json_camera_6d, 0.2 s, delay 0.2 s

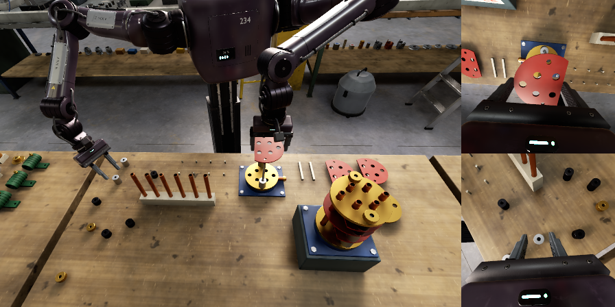R -463 71 855, 47 76 46, -51 66 -55, 44. L 128 -22 732, 5 61 79, -100 -1 7, 97. Base. Camera 736, -4 -67 -75
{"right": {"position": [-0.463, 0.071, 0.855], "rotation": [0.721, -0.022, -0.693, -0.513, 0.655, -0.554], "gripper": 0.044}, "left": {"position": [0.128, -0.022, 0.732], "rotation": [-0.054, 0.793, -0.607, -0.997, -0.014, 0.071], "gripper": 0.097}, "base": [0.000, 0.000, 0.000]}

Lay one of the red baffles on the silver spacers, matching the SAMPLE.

{"right": {"position": [-0.462, 0.071, 0.855], "rotation": [0.721, -0.022, -0.693, -0.513, 0.655, -0.554], "gripper": 0.044}, "left": {"position": [0.127, -0.016, 0.740], "rotation": [-0.060, 0.788, -0.612, -0.997, -0.015, 0.079], "gripper": 0.087}, "base": [0.000, 0.000, 0.000]}
